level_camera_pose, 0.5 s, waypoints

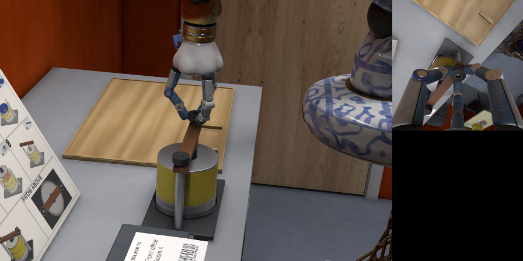R 21 500 1101, -1 100 0, 100 1 -7, 24, tips 0 -19 146, 17 10 145, -18 10 145. Base. Camera 1459, 2 44 90, 100 -5 0
R505625525499600500600501493024t500500500i500500500m500500500 B500500500

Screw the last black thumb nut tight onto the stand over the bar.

R505625525500600500549500413008t500515493i483490490m516490491
